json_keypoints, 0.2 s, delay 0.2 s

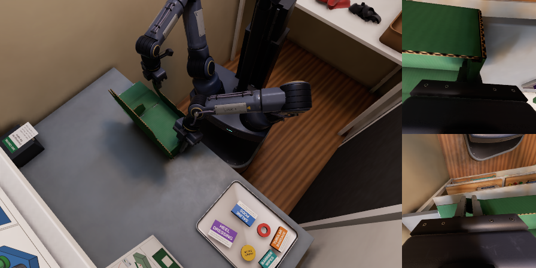R 279 -288 46, 1 1 -100, 21 98 1, 13. L 460 -30 22, 47 -9 -88, 19 98 0, 9. Base. Camera 710 237 947, -34 -23 -91, -56 83 0
{"right": {"points": [277.7, -289.4, 166.0, 275.6, -304.4, 45.8, 282.6, -272.0, 46.2]}, "left": {"points": [402.6, -19.6, 127.1, 462.4, -16.2, 22.1, 456.8, -44.6, 22.0]}, "base": [0.0, 0.0, 0.000]}

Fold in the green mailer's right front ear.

{"right": {"points": [358.4, -272.5, 165.9, 355.9, -286.1, 45.8, 362.1, -257.6, 46.0]}, "left": {"points": [401.6, -20.3, 119.4, 462.9, -18.8, 15.5, 458.4, -43.0, 15.4]}, "base": [-0.1, 0.0, 0.000]}
